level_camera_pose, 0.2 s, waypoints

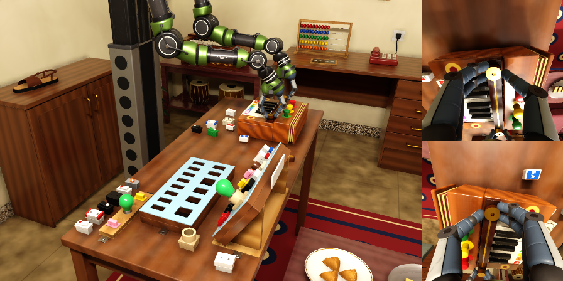R 246 592 1410, -1 100 0, -99 -1 16, 22, tips 0 -23 145, 12 16 146, -12 17 147. L 340 592 1628, 0 100 0, 83 0 -56, 22, tips 0 24 146, 12 -14 147, -12 -16 147. Base. Camera 1511, 0 45 89, 100 0 0
R562648602499600500401499516022t500500500i500500500m500500500 L585648657500600500583500444022t500500500i500500500m500500500 B500500500

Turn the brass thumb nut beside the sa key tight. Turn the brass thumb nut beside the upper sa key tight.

R562648602499600500401499516007t500505499i500498499m500495499 L585648657500600500583500444004t500488496i500507496m500509497
